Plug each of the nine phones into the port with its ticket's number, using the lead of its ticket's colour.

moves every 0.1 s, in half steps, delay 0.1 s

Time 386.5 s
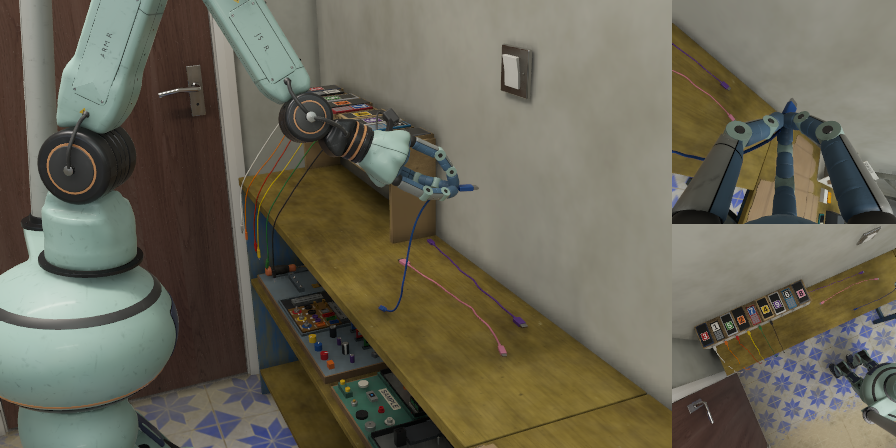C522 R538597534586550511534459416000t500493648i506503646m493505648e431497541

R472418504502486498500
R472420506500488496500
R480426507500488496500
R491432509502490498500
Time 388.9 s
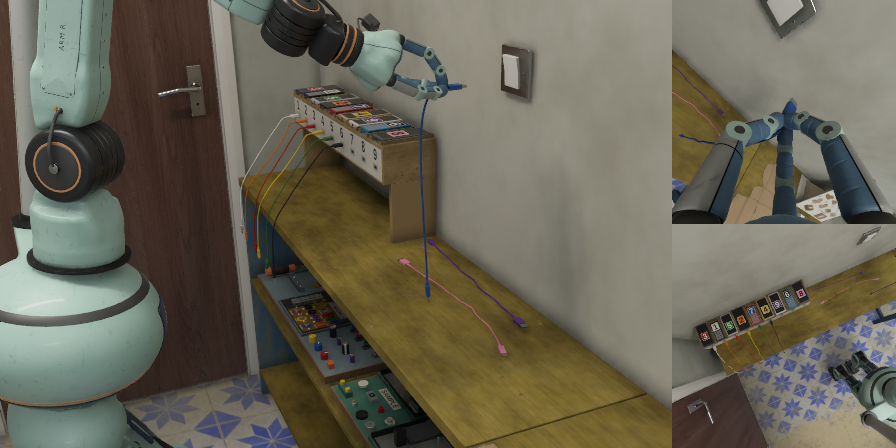C522 R534564546585546525546458422000t500493648i506503646m493505648e405492548

B474532500
B472534500
B471535500
B472535500
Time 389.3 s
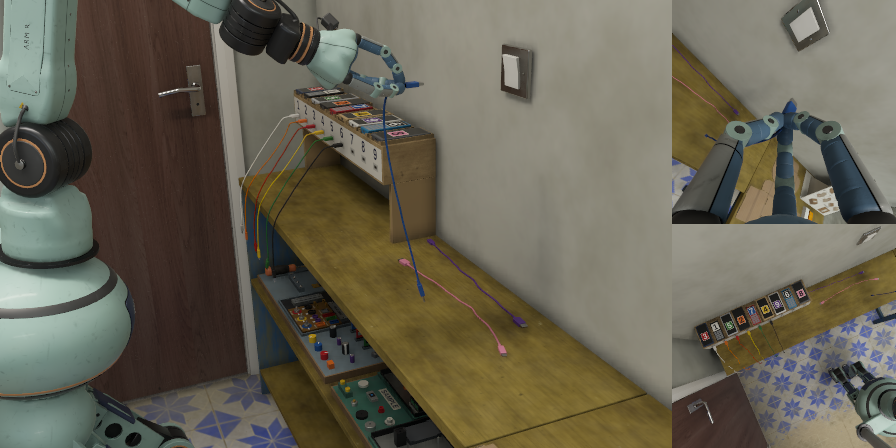C522 R516564554585546525546458422000t500493648i506503646m493505648e388492556

B473534500
B475531500
B478527500
B482522500
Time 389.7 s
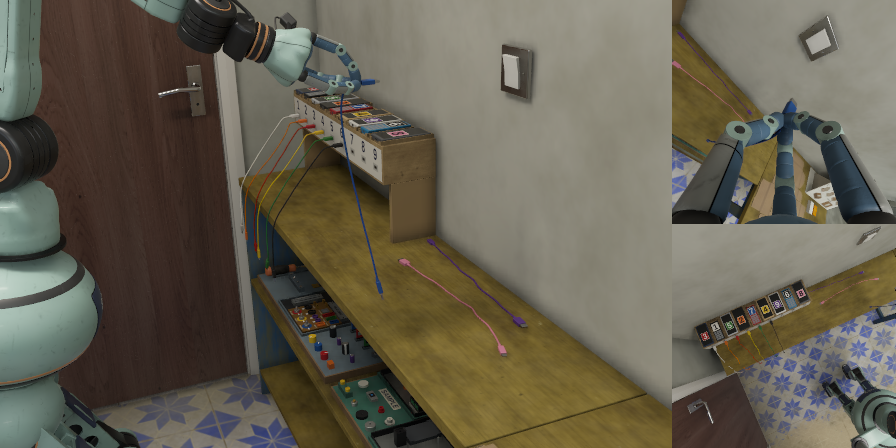C522 R500563562585546525546458422000t500493648i506503646m493505648e372492564

B487516500
B492511500
B496505500
hold
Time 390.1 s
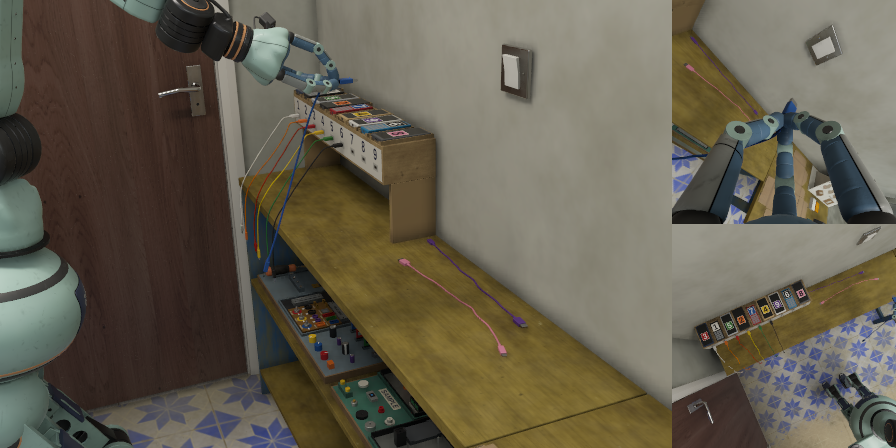C522 R494563565585546525546458422000t500493648i506503646m493505648e366492567

hold
hold
hold
hold
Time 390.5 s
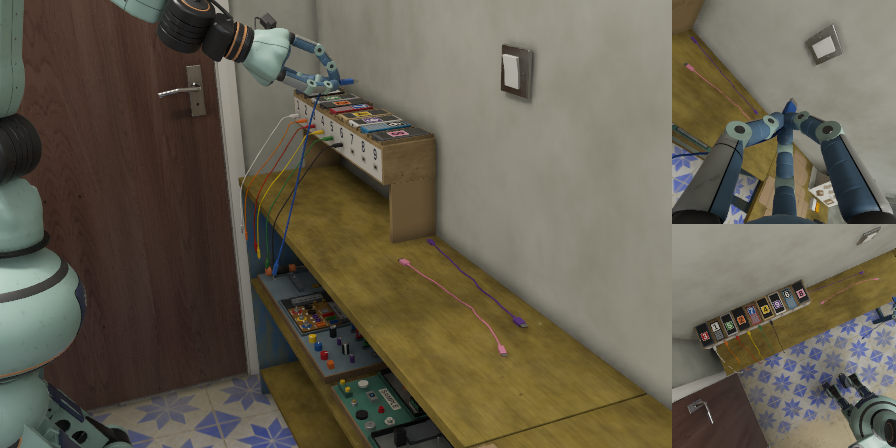C522 R495564565585546525546458422000t500493648i506503646m493505648e367492567

hold
hold
hold
R498500504
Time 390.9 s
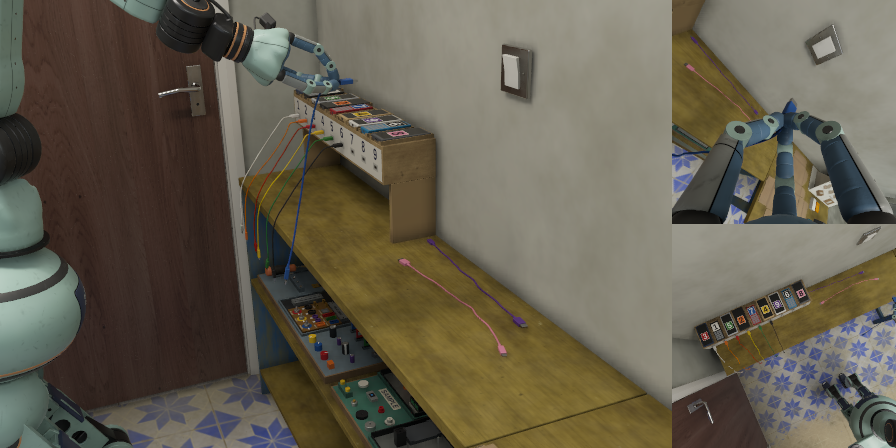C522 R495564565585546525546458422000t500493648i506503646m493505648e367492567

R497500508500500498500
R495500514502500496500
R493500520502500496500
R492502529502502496500
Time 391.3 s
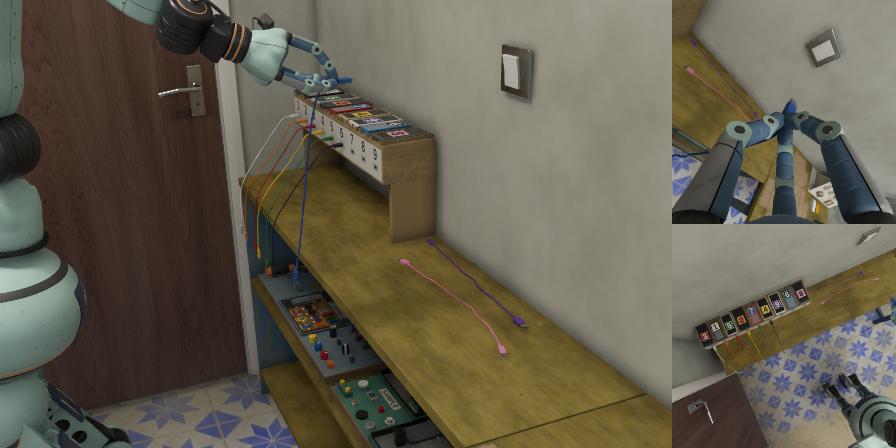C522 R494564568586544526545458421000t500493648i506503646m493505648e365492567

R490502535502502494500
R487500541501500492500
R485500545501500492500
R485502549501502492500
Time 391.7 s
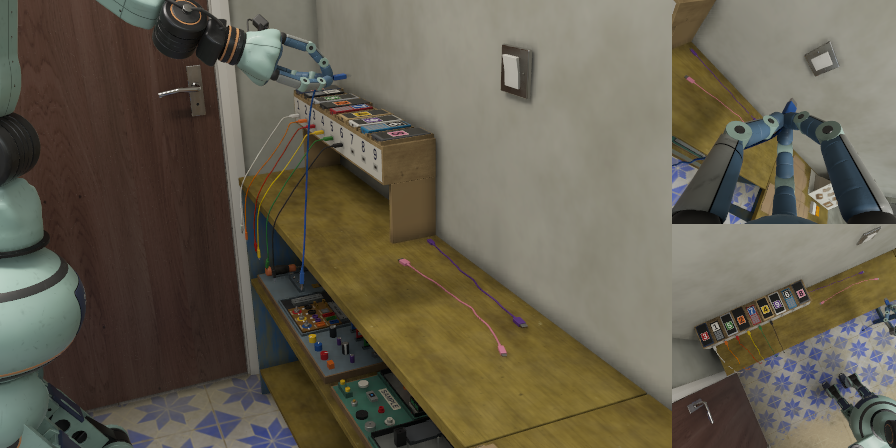C522 R491564576589539525542456420000t500493648i506503646m493505648e362492568

R483502551500502494500
R483502551500500496500
R483500551500500496500
R485502549
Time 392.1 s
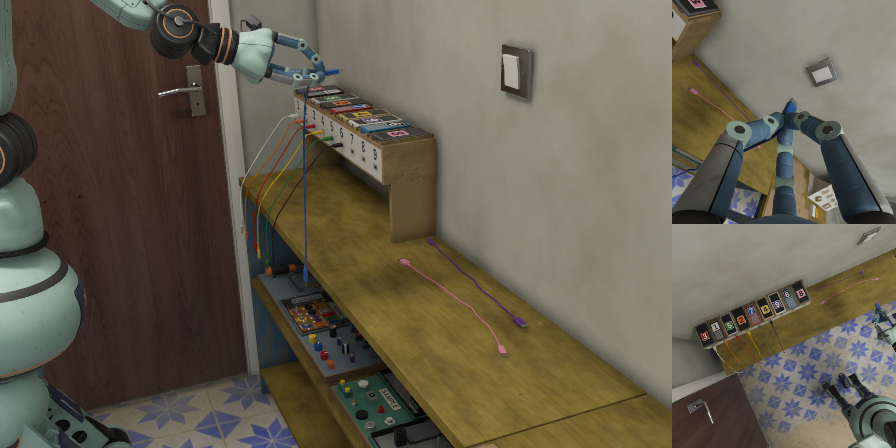C522 R488564587590536524539454420000t500493648i506503646m493505648e359491568

R485502549
R483500551498502500500
R483500551
R483500551500500502500
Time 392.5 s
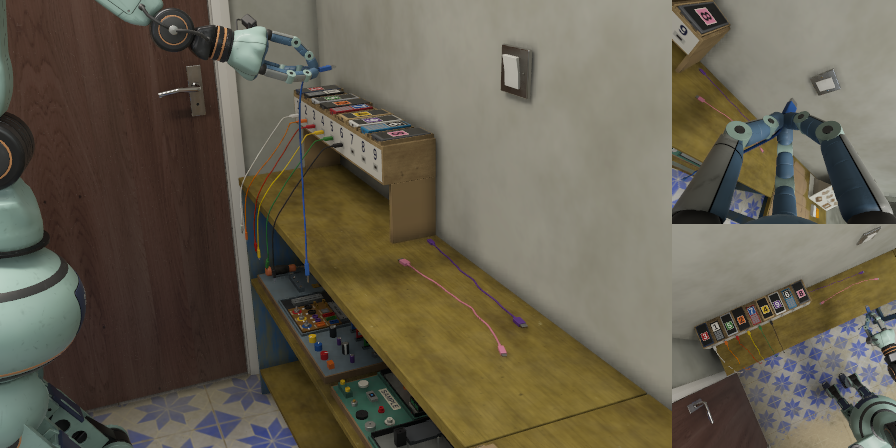C522 R484564598591536522538453420000t500493648i506503646m493505648e358491567

R485502549500498504500
R485500549498498506500
R485500551500498506500
R485500551500498506500
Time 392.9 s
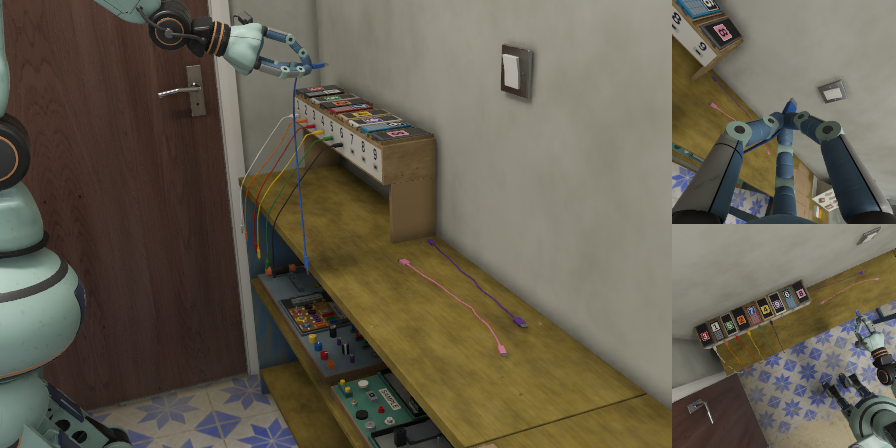C522 R481564609589539523541455421000t500493648i506503646m493505648e358491566

R483502553501498508500
R480500557501498508500
R476500562500498506500
R472500568500498504500
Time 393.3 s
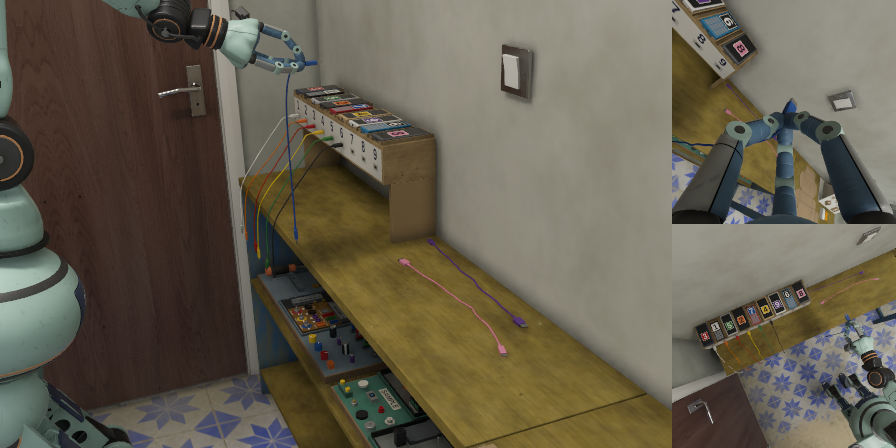C522 R477565621587544524544457421000t500493648i506503646m493505648e359491567

R471500574502498504500
R467502580502498504500
R462502587500498504500
R458502593
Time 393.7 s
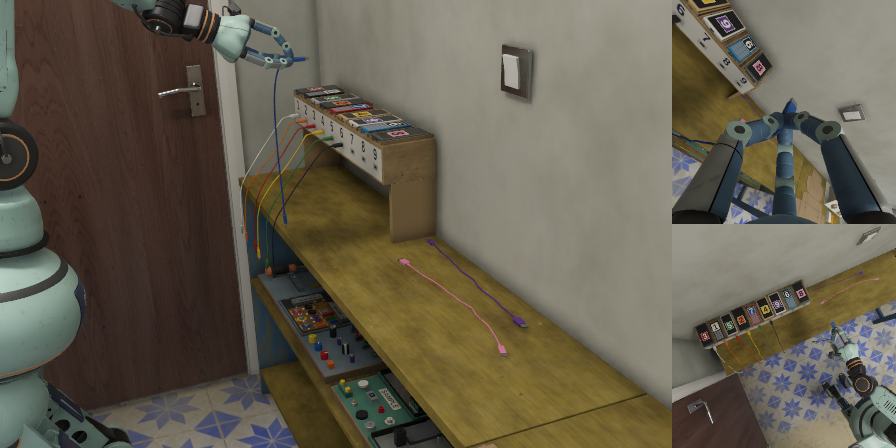C522 R469565639585546525546458422000t500493648i506503646m493505648e363492569

R456502597
R458508595
R460514589502500500500
R463526579
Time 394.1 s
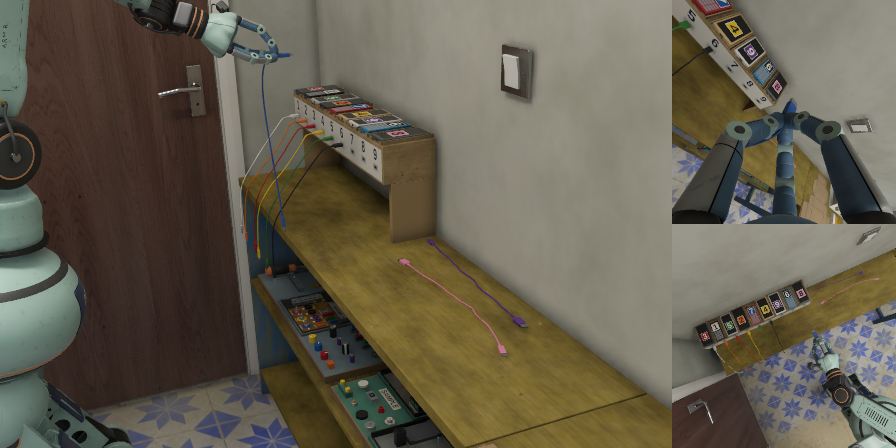C522 R460567659585546525546458421000t500493648i506503646m493505648e368494578

R468538564
R473554552
R479566540
R486582525
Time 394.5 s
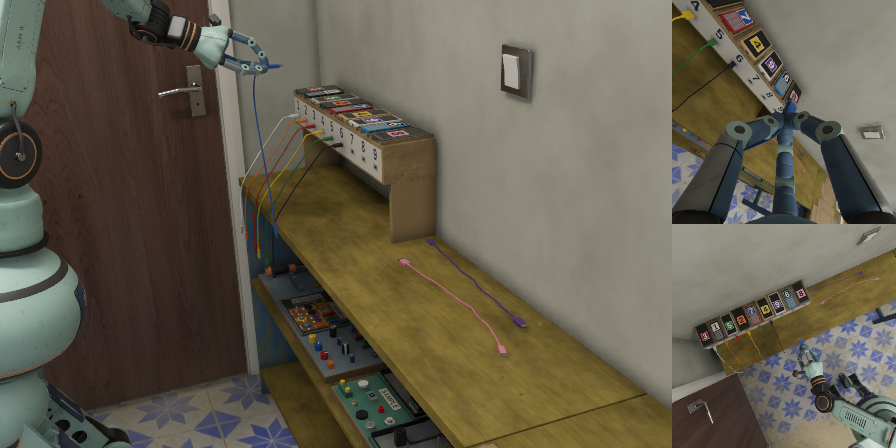C522 R454578671585546525545458421000t500493648i506503646m493505648e372498590

R491592515
R501598508
R510596505
R523590509
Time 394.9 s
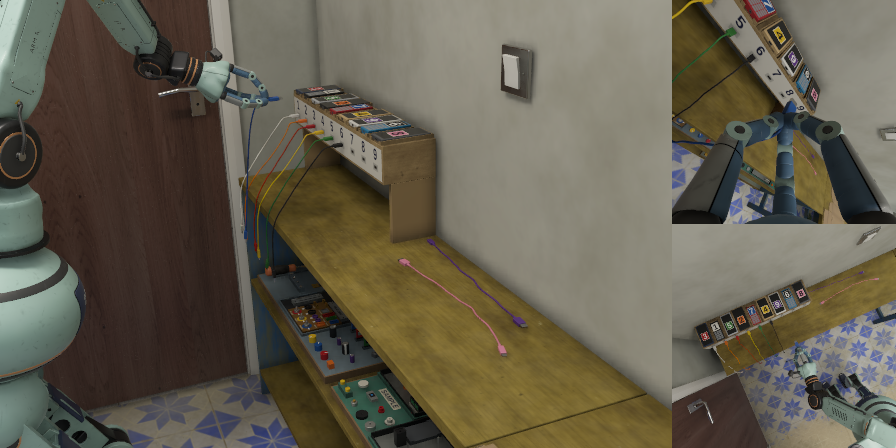C522 R454599673585546525545458421000t500493648i506503646m493505648e378505603

R531584512
R539578515
R547572517
R555562520
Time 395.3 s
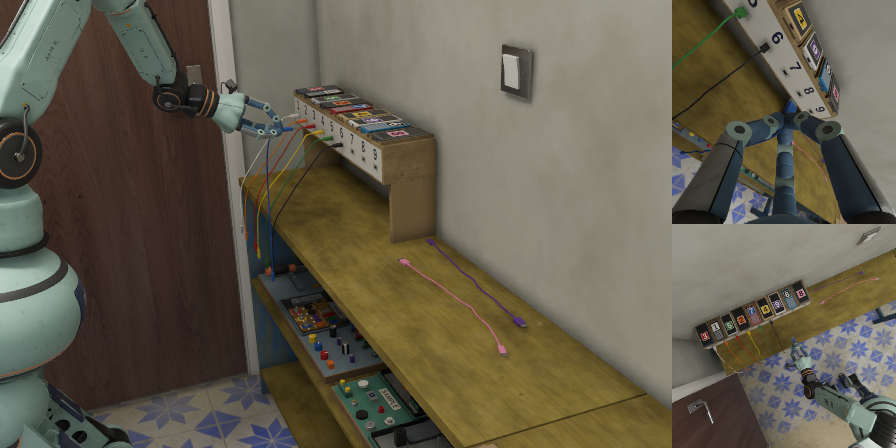C522 R462616676585546525545458421000t500493648i506503646m493505648e387516614

R560554522
R562546522
R558538522
R553532521
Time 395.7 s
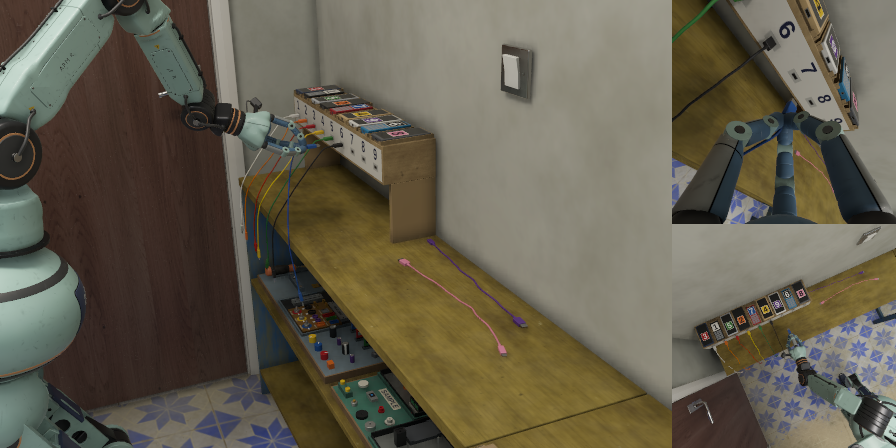C522 R475626681585546525546458421000t500493648i506503646m493505648e396527620

R549526517
R541518515
R533512514
R527506510
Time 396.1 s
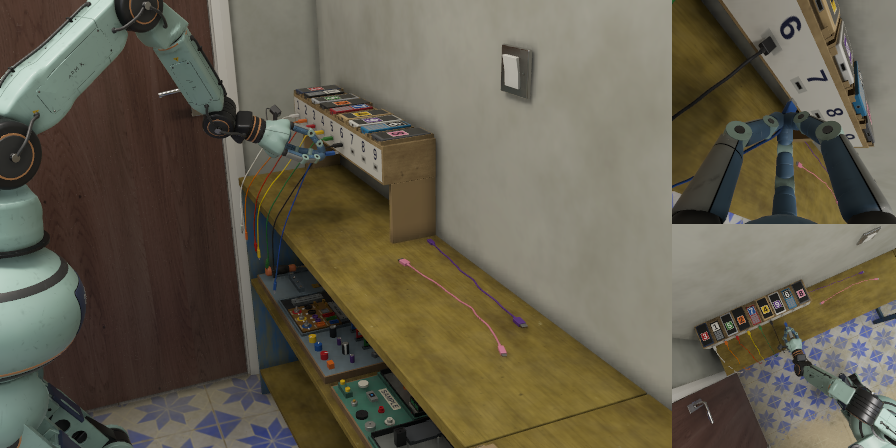C522 R484631684585546525545458421000t500493648i506503646m493505648e401534623

R520504507
R512502505
R508502503
hold
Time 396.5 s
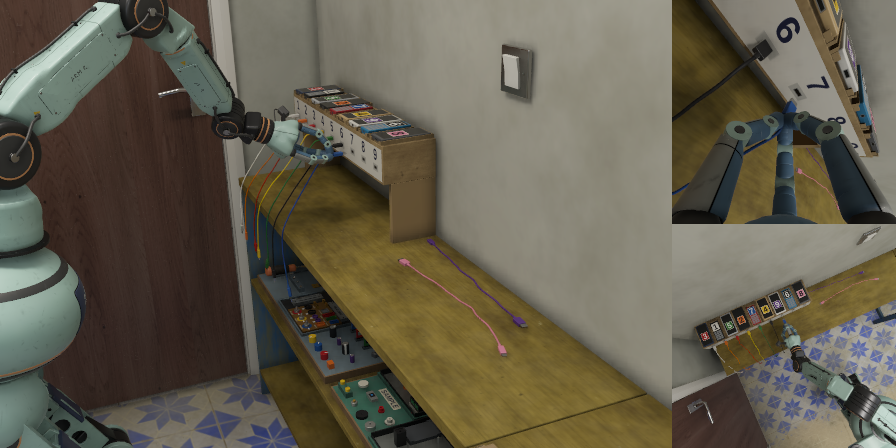C522 R488632686585546525546459421000t500493648i506503646m493505648e402536623

hold
hold
hold
hold
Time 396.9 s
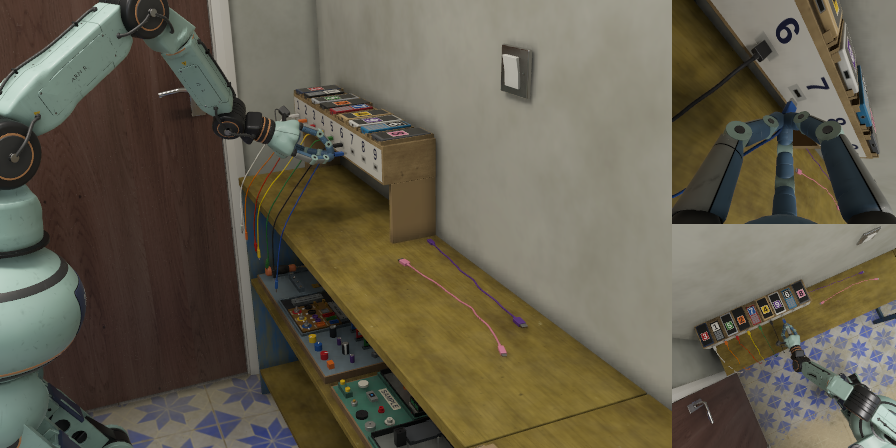C522 R488632686585546525546459421000t500493648i506503646m493505648e402536623

hold
hold
hold
hold
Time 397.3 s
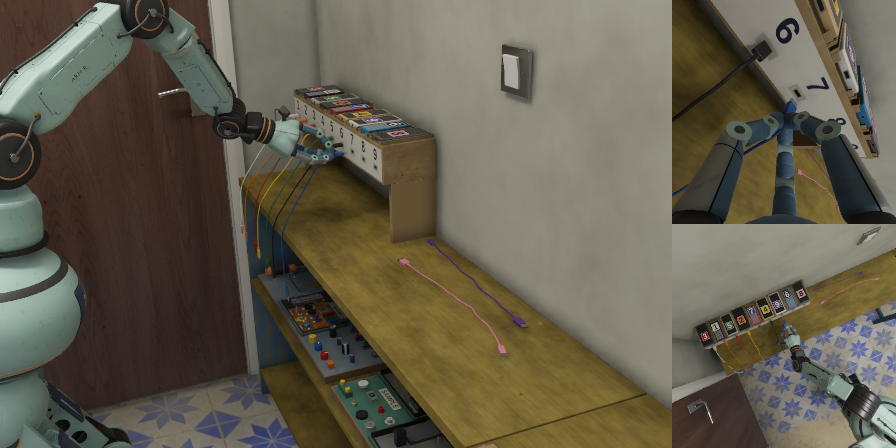C522 R488632686585546525546459421000t500493648i506503646m493505648e402536623

hold
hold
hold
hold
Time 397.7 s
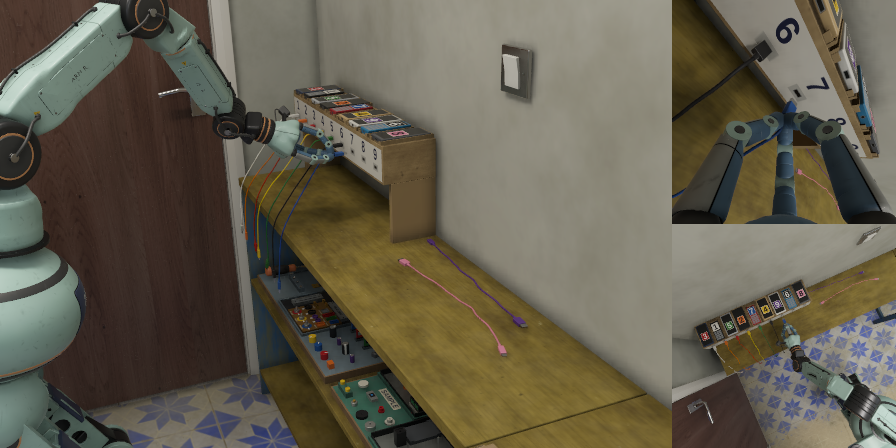C522 R488632686585546525546459421000t500493648i506503646m493505648e402536623

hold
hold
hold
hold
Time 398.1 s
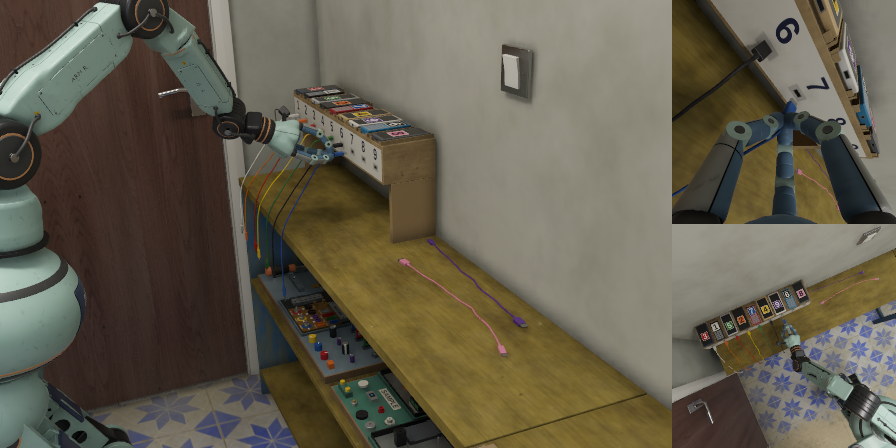C522 R488632686585546525546459421000t500493648i506503646m493505648e402536623

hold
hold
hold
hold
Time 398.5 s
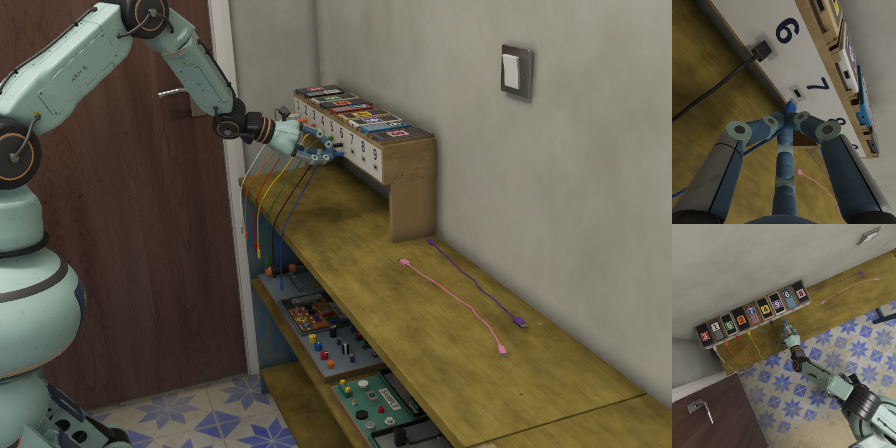C522 R488632686585546525546459421000t500493648i506503646m493505648e402536623

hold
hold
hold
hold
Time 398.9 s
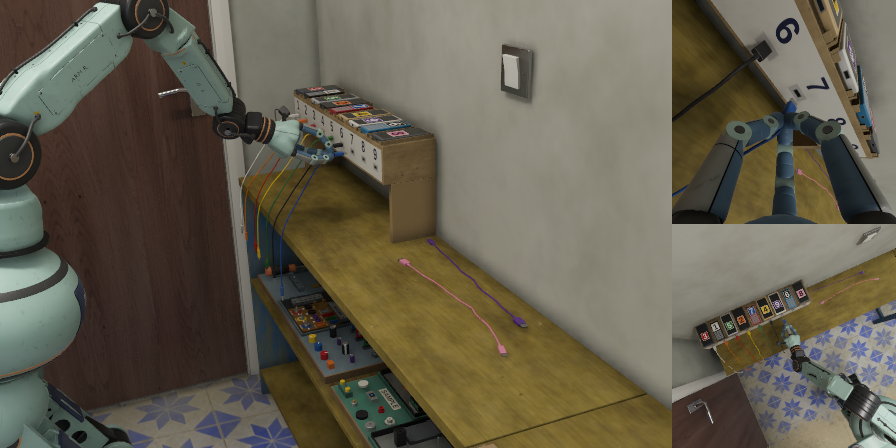C522 R488632686585546525546459421000t500493648i506503646m493505648e402536623

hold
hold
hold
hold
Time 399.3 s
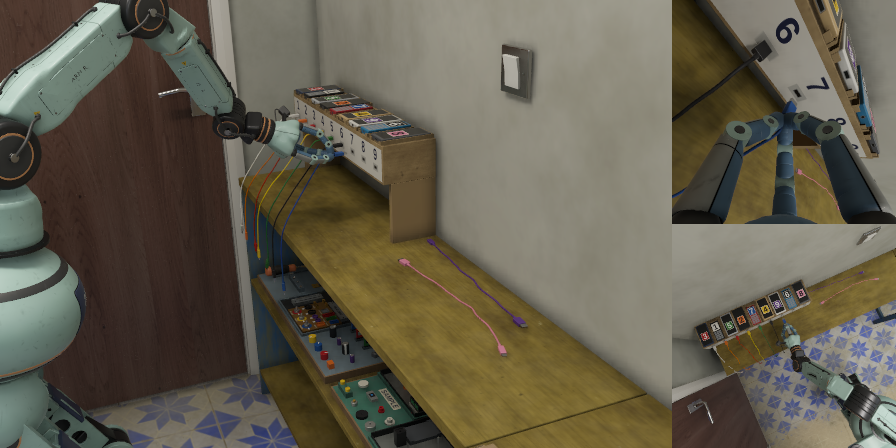C522 R488632686585546525546459421000t500493648i506503646m493505648e402536623

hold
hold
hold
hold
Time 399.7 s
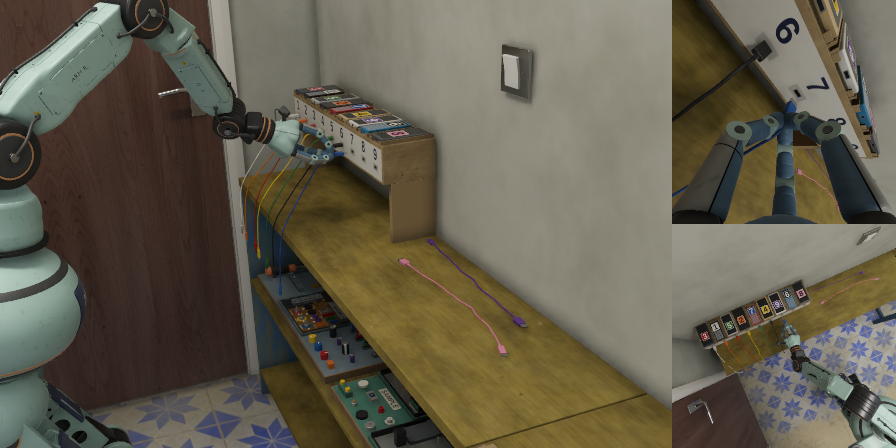C522 R488632686585546525546459421000t500493648i506503646m493505648e402536623

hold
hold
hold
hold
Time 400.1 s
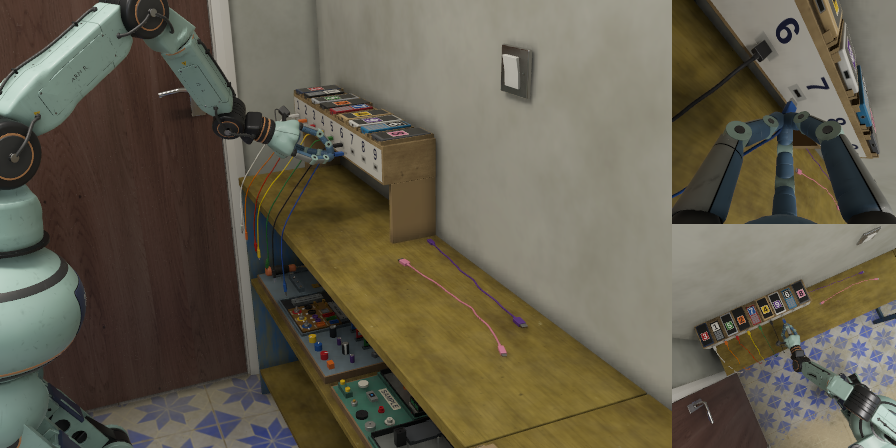C522 R488632686585546525546459421000t500493648i506503646m493505648e402536623

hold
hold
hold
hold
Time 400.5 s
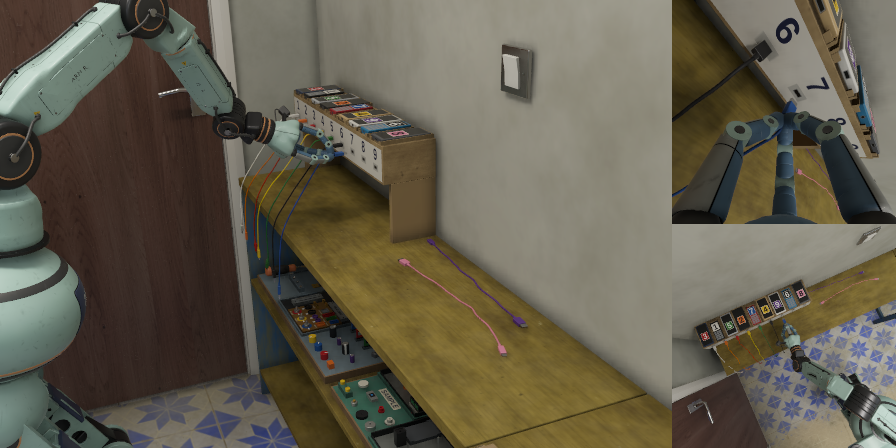C522 R488632686585546525546459421000t500493648i506503646m493505648e402536623

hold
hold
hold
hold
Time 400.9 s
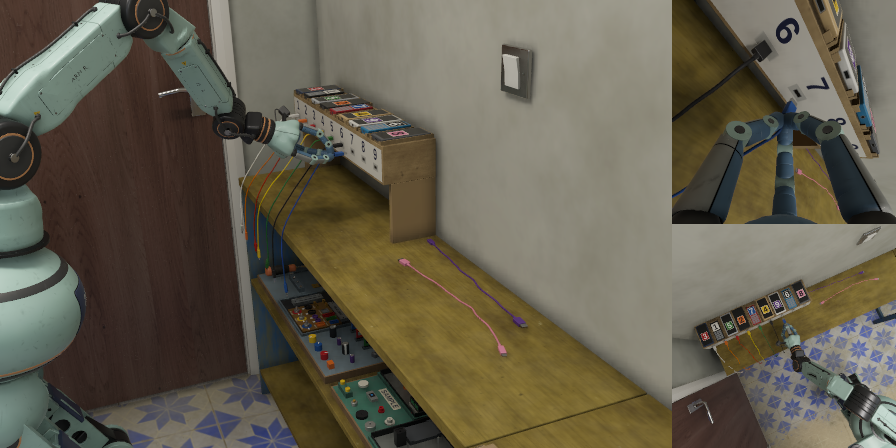C522 R488632686585546525546459421000t500493648i506503646m493505648e402536623

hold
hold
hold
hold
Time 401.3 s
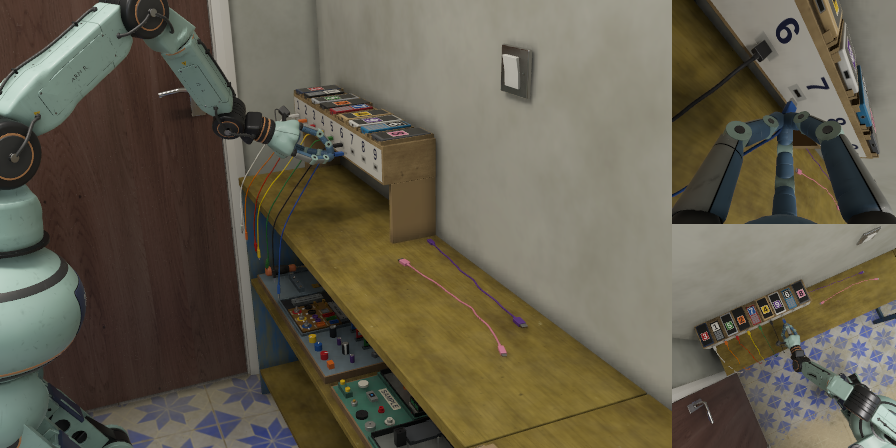C522 R488632686585546525546459421000t500493648i506503646m493505648e402536623

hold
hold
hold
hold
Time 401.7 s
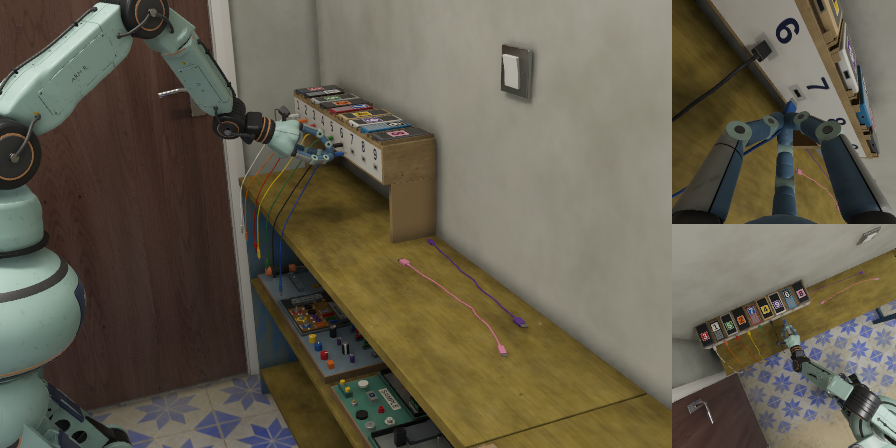C522 R488632686585546525546459421000t500493648i506503646m493505648e402536623

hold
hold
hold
R502500500
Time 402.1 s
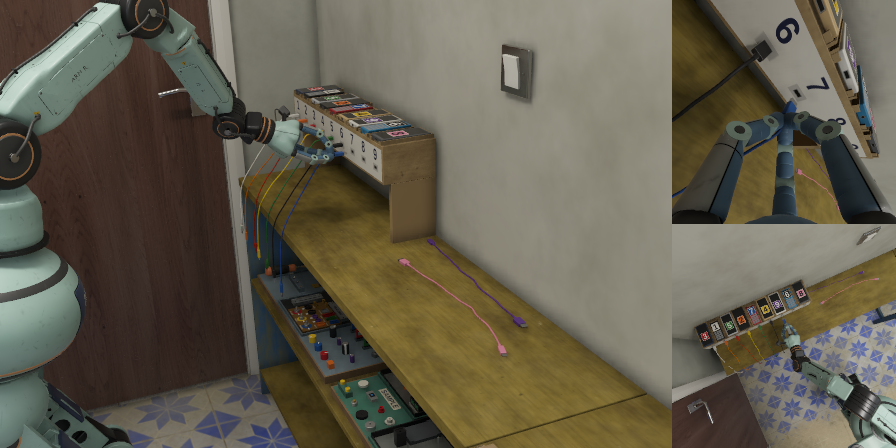C522 R488632686585546525546459421000t500493648i506503646m493505648e402536623

R504500502
R506498504
R506498504
R508498503
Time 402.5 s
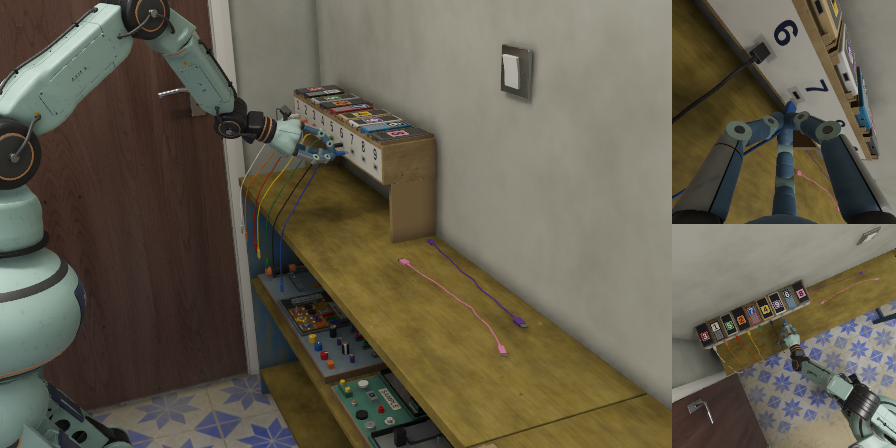C522 R489631686585546525546459421000t500493648i506503646m493505648e403536623

R510498505
R510498505498500502500
R508500503
R506500502500500500500
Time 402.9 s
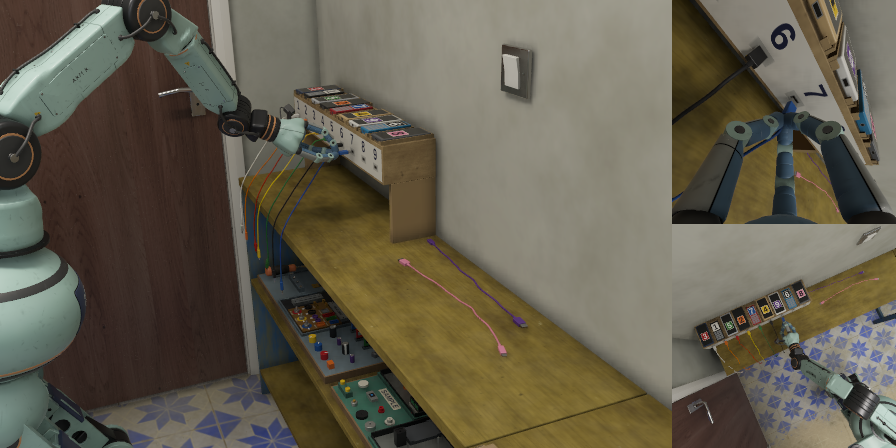C522 R491631687585547525546458422000t500493648i506503646m493505648e403537623

R504502500
R504502500
R506502500
R506502502
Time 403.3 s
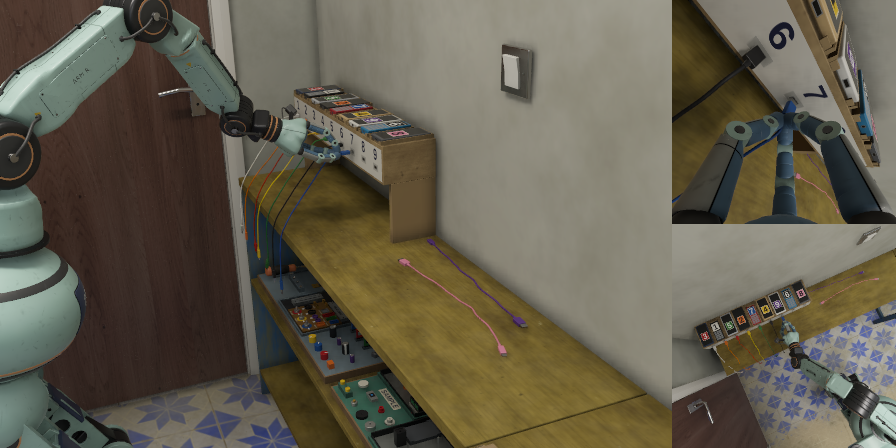C522 R492632687585547525546458421000t500493648i506503646m493505648e404538623

R506502502
R508500503
R510500503
R510502503
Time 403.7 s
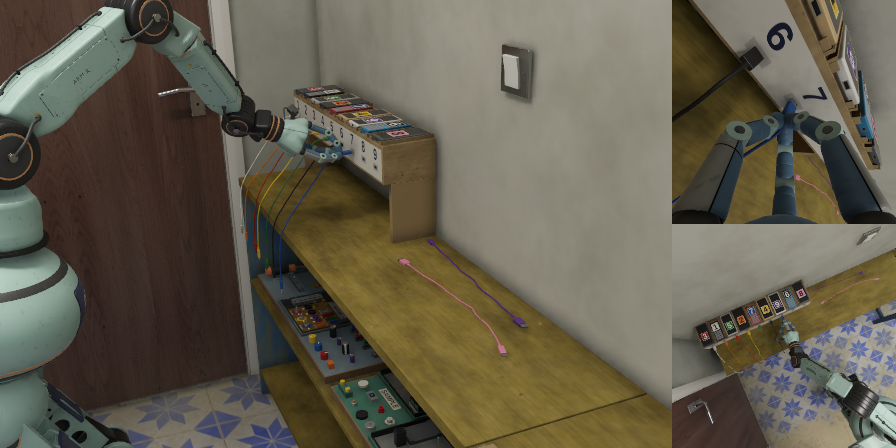C522 R493632688585547525546459421000t500493648i506503646m493505648e404539623

R512502503
R512500505
R512500505
R514502503m510493494
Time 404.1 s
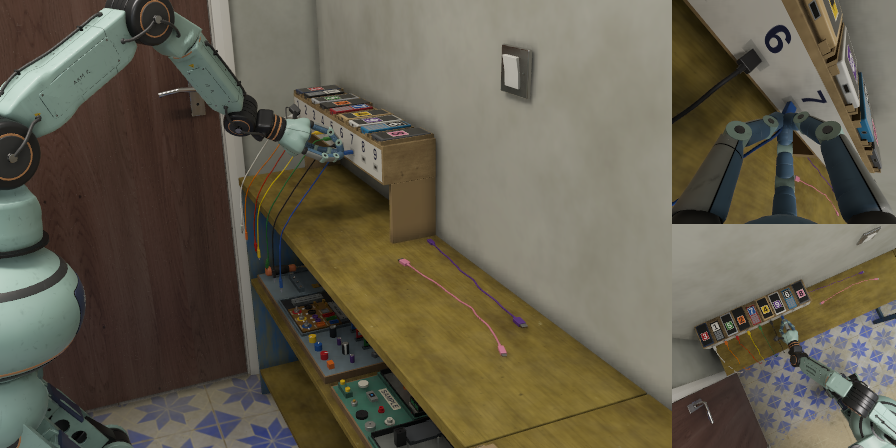C522 R494631688585547525546459422000t500493648i505503646m493505648e405539623

R514502503
R514502505
hold
hold
